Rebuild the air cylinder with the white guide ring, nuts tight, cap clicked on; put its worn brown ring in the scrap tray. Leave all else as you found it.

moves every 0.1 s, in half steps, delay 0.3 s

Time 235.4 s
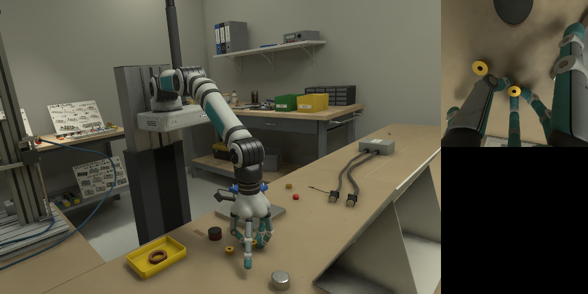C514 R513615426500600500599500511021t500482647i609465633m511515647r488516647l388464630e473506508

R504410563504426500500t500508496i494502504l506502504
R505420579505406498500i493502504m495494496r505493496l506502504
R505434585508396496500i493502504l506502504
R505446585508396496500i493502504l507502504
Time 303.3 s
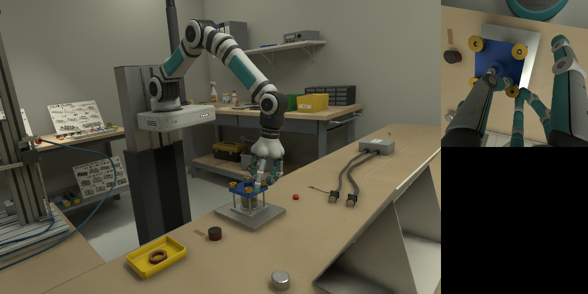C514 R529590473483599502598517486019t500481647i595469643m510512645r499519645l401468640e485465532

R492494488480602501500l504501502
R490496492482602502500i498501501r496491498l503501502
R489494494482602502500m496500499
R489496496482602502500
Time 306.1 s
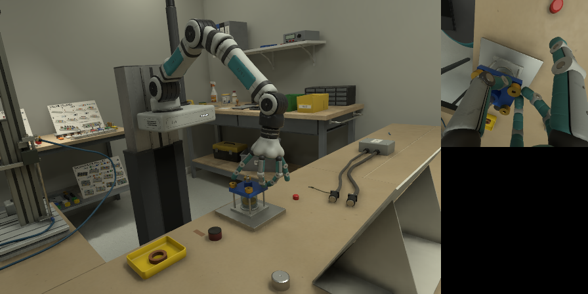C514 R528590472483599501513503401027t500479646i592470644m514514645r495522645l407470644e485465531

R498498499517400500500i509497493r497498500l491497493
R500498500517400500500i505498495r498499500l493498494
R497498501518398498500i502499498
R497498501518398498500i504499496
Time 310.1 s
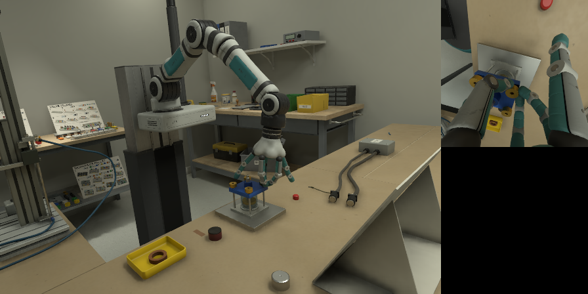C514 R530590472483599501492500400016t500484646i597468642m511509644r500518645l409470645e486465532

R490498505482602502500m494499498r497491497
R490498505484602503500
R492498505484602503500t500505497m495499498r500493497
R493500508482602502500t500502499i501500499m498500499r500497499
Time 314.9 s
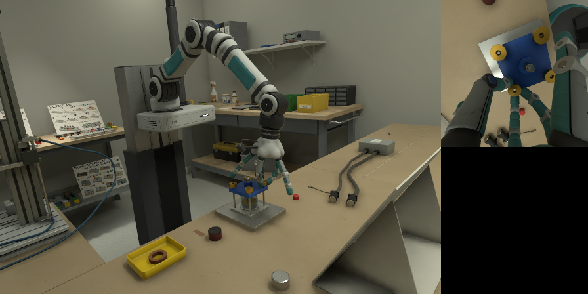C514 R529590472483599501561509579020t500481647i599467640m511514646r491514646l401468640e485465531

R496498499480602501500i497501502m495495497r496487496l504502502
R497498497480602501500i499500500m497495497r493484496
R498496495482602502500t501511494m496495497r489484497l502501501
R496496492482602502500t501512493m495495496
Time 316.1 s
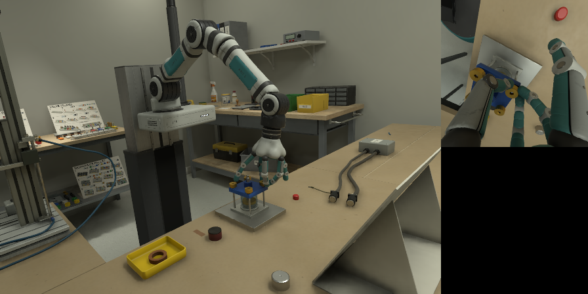C514 R530591472483599501515503401015t500484645i590471645m511507644r501518644l411471645e486465532

R489498502482602502500
R488498504484602503500
R490498505484602503500m490500497
R490498505482602502500t500506497m493498497r500493497
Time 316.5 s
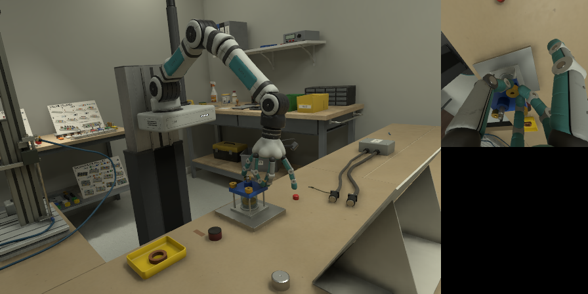C514 R529590472483599500442491419015t500485645i589471645m512507644r501518644l411471645e485465531

R491498507482604502500t500503499m496500499r499496499
R493498508484604503500t500499500m500501500r499500500
R493498508487584501500r496500501
R495500507493542502500t500500499m498503500r496501501
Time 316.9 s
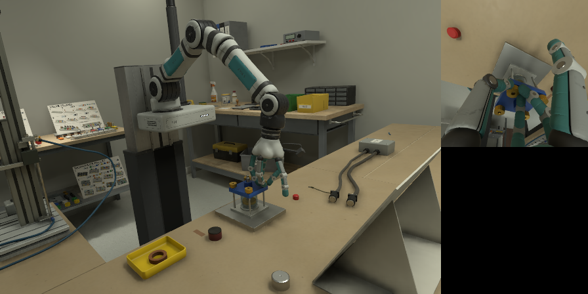C514 R529590471483599500403484483017t500485645i589471645m514505644r504519643l411471645e485465531

Rt500500499m498503500r496501501
Rt500500499m498503499r497502500
R499500504500500500500t500497499m498504499r496504500
Rm498505499r497503500
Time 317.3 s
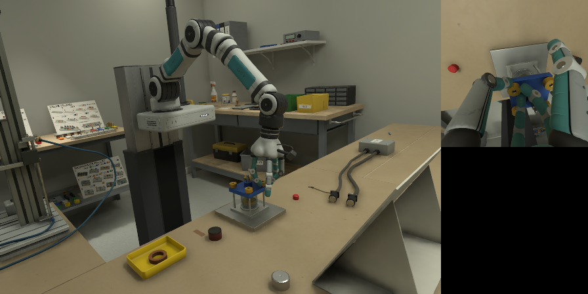C514 R528590472483599501407483532022t500481646i589471645m517507645r502520644l411471645e485465531

R497498501t500497500
R498488499t500500501
R498472499t500501500m498501500
R497458503501486498500t500497502i519494488m498508503r490498503l481494488
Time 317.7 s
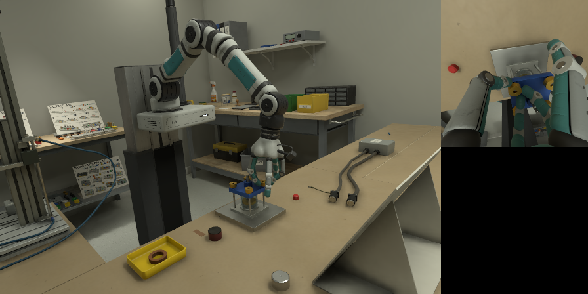C514 R528590472483598501407483532027t500479645i589471645m516512644r498523644l411471645e485465531

R490454509503460497500m499507503
R487458512506434496500t500497501i516495489m500505502r490497502l484495489
R484470515508414496500i509497493l491497493
R483482517508406496500
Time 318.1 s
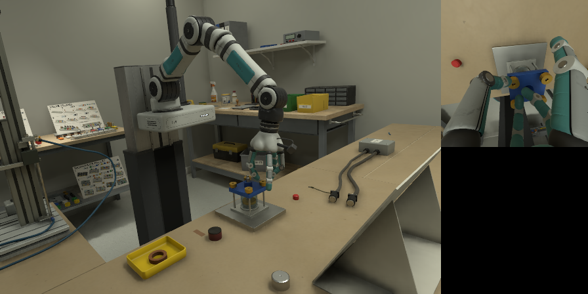C514 R528584472483599500404484524029t500477646i598468640m514517646r493522646l402468640e484462533

R482488519507402498500i504499497l496499497
R482492519506402500500i503499498
R482494519504402500500l499499499
R483496517502400501500
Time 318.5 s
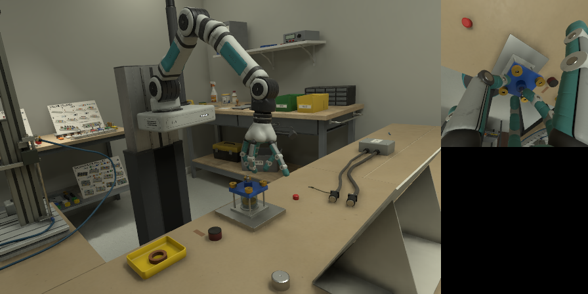C514 R525579476487599496409487461033t500475646i611464631m514520647r486520647l389464631e480454538

R481498516501400503500
R482500519500402504500
R482500519500402506500
R482502519499402508500
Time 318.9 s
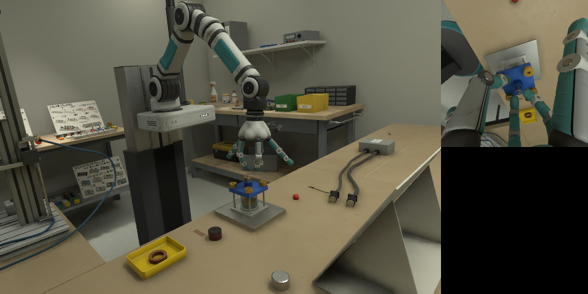C514 R522578480492599490461488409033t500475646i612464630m514520647r486520647l388463629e476448542

R481506516497404508500
R484508515497414508500
R487510512497436508500
R493510508499460504500
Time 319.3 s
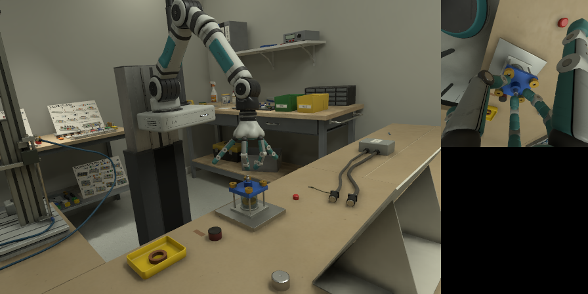C514 R518579483496599485533487407033t500475646i612464630m514520647r486520647l388463629e473444545

R497504503499482502500
hold
R497498501500500500500
hold
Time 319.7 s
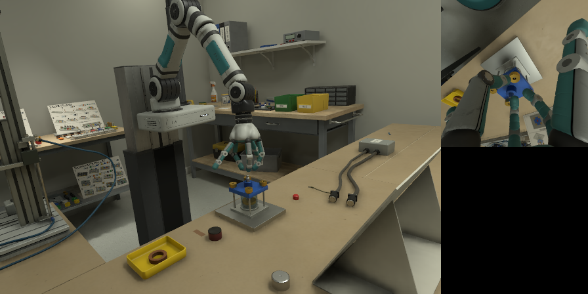C514 R517581485499599483569488429033t500475646i612464630m514520647r486520647l388463629e472442546

hold
R496518500
R495538502
R497544501
R498534499
R497518501
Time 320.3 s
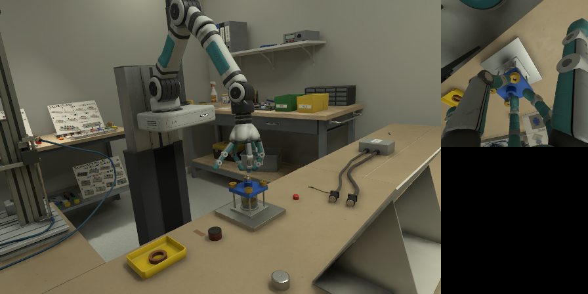C514 R516581485499598483570488429033t500475646i612464630m514520647r486520647l388463629e472443546

hold
hold
Rt500501500m499498500r501499500
Rt500505500m497496500r503496500
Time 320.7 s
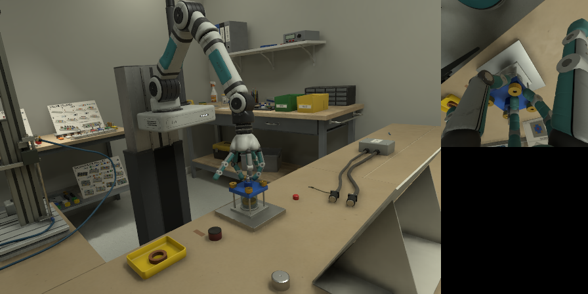C514 R516590485499599483570488429033t500475646i612464630m514520647r486520647l388463629e475447542

Rm497496500
Rt500505500m497495500r503496500
Rt500505500m497495500
Rt500505500m500499499r500500499
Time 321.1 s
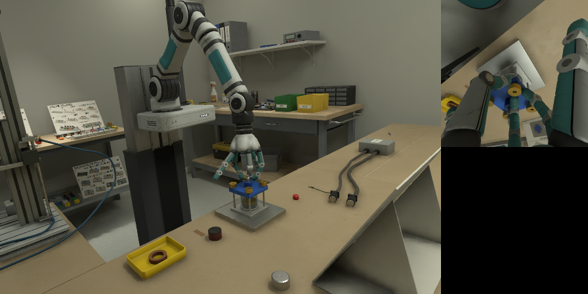C514 R516590486499599483570488429028t500478646i612464630m513518647r487518647l388463629e475447542

Rt500501499m498498498r502497498
Rt500505497i499500500m496494497r504494497l502501502
Rt500508495i496501503m493491495r507491495l506502505
Rt500510495i494502506m493490495r507491495
Ri494502505l506502505
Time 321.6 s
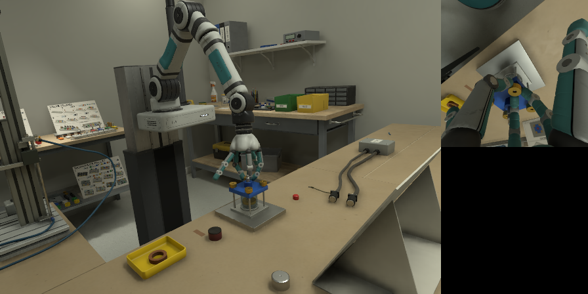C514 R516590486499599483570488429023t500482647i612464630m512516647r488517647l388463629e475447542

Ri496502503l506502505
Rt500509495i496502503l506502505
Ri496501503l506502504
Ri496501503l506502504
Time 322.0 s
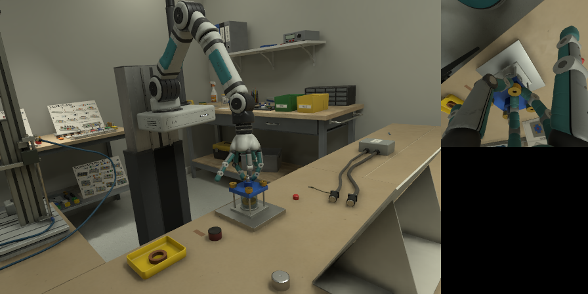C514 R516590485499599483570488429020t500483646i604466637m511515647r489515647l393465634e475447542

R497498501501508498500i497501502m493491494l506502504
R497498501499542491500i499500500l506503504
R497498501499580487500
R497498501500598483500
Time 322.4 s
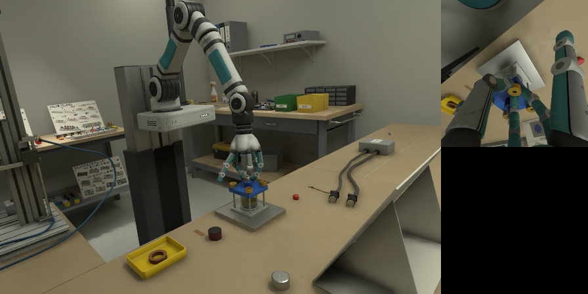C514 R516590485499599483570488429020t500483646i600467640m511515647r489515647l401467640e475447542

R498498499500602483500
R498498499498602482500
R497498501498602482500
R497498501499602480500m490492494r504492496l502500500
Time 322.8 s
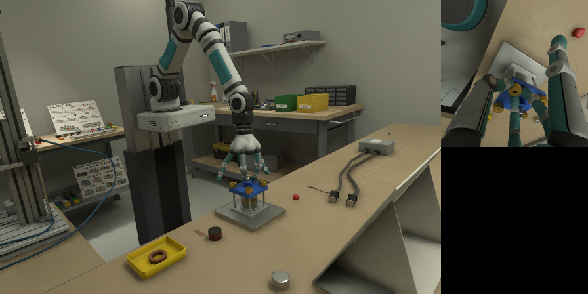C514 R516590485499599483535484408020t500483646i595469643m511515647r489516647l406470643e475447542

R498498499499602480500
R498498499498602482500m488493493r503491496l502500501
R496498500498602482500t500508496m489494494r502492497l503501501
R496498500498602482500m488495494
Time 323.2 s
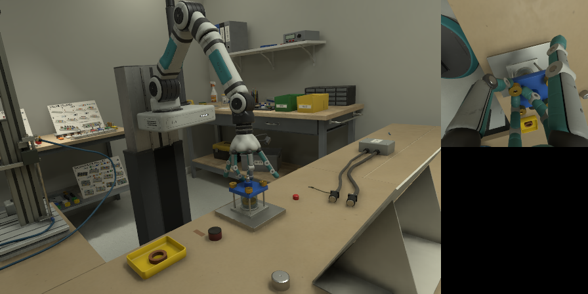C514 R516590486499599483450485414020t500483646i594469643m513514647r491516646l407470644e475447542

R496498500498602482500t500504498i503499498m494497498r500496499l501500500
R497498501499602480500t500501499i501500500m501500500r499500500l498499499
R497498501500590483500t500501499m502500500r498501500l497499499
R497498501501552492500t500500499m501501500
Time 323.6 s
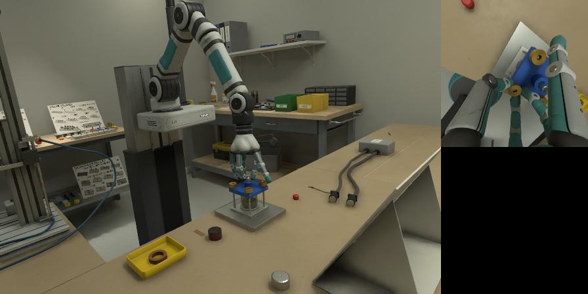C514 R516590485499598483404494473019t500482646i594469643m512513647r492516646l411471645e475447542

R497498501499516497500m501501500r498501500
Rt500500499m501502500l499500499
Rt500497500i503499498m502505500r497503500l496499498
Rt500496500m502504500
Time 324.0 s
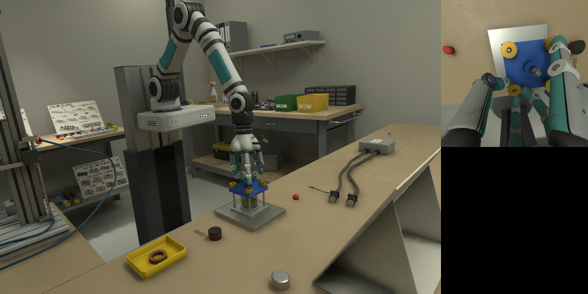C514 R516590485499599483406505533023t500480647i595469643m514514647r491517646l408470644e475447542

hold
Rt500499500i508497494m500502500r498501500l491497495
R498494499i510497493l488496492
R498478499i509497493m499501499r498500500l489496492
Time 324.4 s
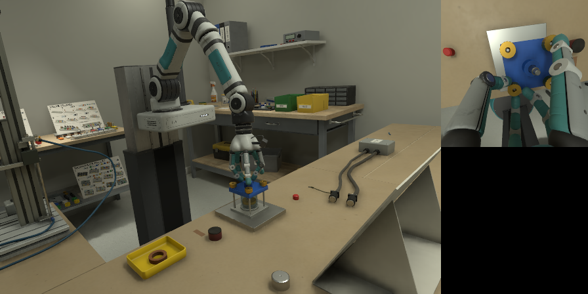C514 R516590485499598482406505534029t500477646i597468642m515517647r489519646l405469642e475447542

R504464501502498501500t500499501i508497493m499501500l492497493
R519462505504494501500i507498494l493498494
R541474509506486502500l496499497
R568496512508476503500l496499496
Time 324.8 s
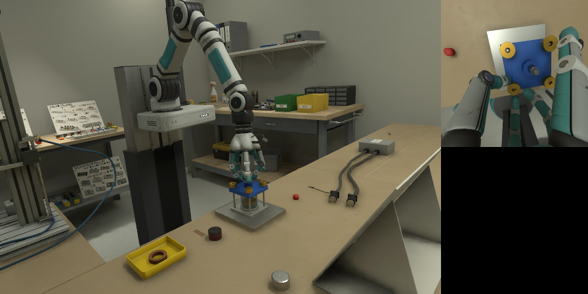C514 R516588485499598483406505533032t500476646i606466636m515519647r487520646l394466636e474446543

R587520517509468503500i501500499l498499498
R597536519512466502500
R597542519512464502500
R594550518511466500500
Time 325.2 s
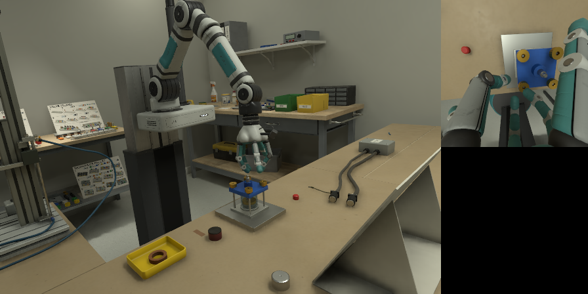C514 R525583487499599486403503523033t500475647i613463630m515520647r486520646l389464631e477446545

R587554517511468500500i502499498
R571554516509474499500
R553548511505480498500
R531540507503488497500i501500499
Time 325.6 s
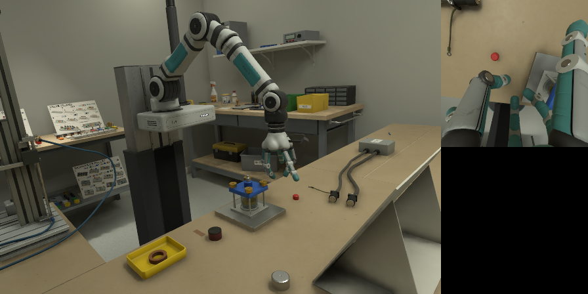C514 R547593492499600495400499497033t500475647i611464631m515520647r486520646l387463629e490459542

R514528503503494497500
R503514499501498498500
hold
Ri502499498
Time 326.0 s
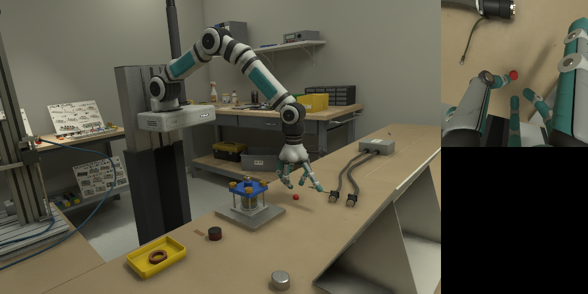C514 R559604495499600500402499482033t500475647i613463629m515520647r486520646l387463629e499473540

hold
hold
R497516501
R497532501
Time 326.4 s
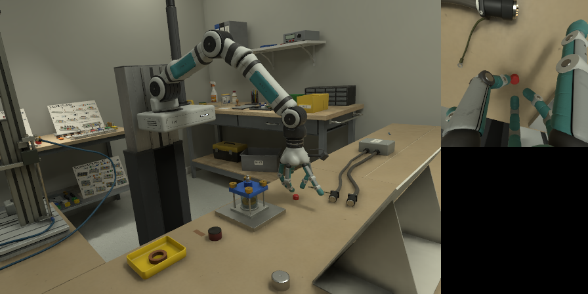C514 R560606495500600500402500481033t500475647i611464631m515520647r486520646l387463629e499474540

R498540499
R498534499t500503500m498498500r500499501
R497520501t500506500m496495500r502497501
R498506499t500506499r502496500
